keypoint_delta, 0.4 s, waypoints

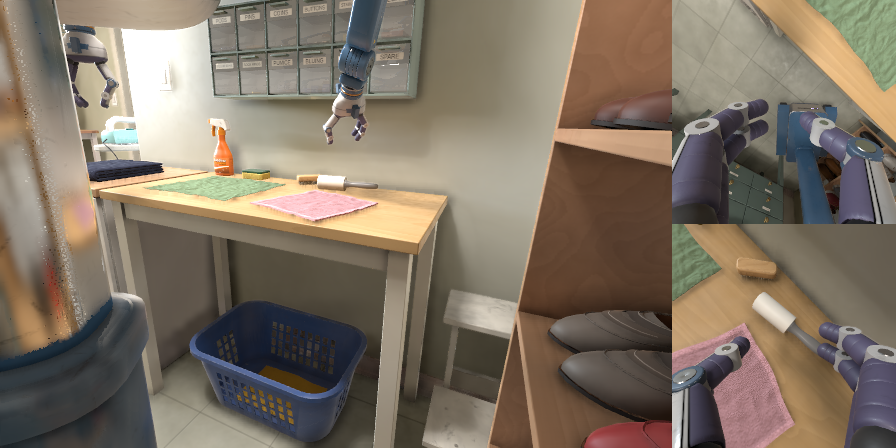R 24 39 1013, -10 78 62, 90 -20 39, 68, tips 0 -43 146, 12 42 147, -12 42 147. L -604 -38 864, 0 100 0, 98 0 22, 31, tips 0 25 146, 12 -23 147, -12 -23 147. Camera 1019, 1 29 96, 100 -2 0

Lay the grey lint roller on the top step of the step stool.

R494485523506525455489511496i500500500m500500500 L500500500500500501500500501t500500500i500500500m500500500
